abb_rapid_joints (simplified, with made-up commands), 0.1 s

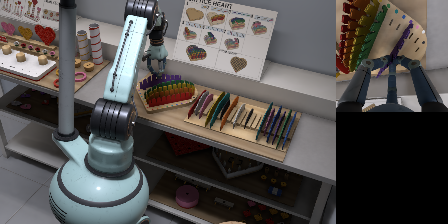R joints -41 40 79 -11 58 -24, 422 365 874, -2 -8 -100, 34 94 -9, 1, tips 0 -10 147, 6 5 145, -6 5 145. Torso joints 231. Base. Camera -546 -914 1906, 49 62 -61, 78 -62 0
MoveAbsJ [-40.8,40.0,79.0,-10.8,58.2,-23.6], v10, fine, tool0;
g_MoveTo 1.3;
Set_thumb [0.0,-9.9,146.5];
Set_index [5.9,5.2,145.3];
Set_middle [-6.2,5.2,144.9];
Set_torso [230.8];
Set_base [0.0,0.0,0.0];

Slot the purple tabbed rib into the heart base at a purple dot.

MoveAbsJ [-40.8,40.5,79.3,-10.9,57.4,-23.5], v50, fine, tool0;
g_MoveTo 0.0;
Set_thumb [0.0,1.9,140.3];
Set_index [-4.7,-2.6,138.3];
Set_middle [3.3,-1.6,138.3];
Set_base [-0.1,0.0,0.0];
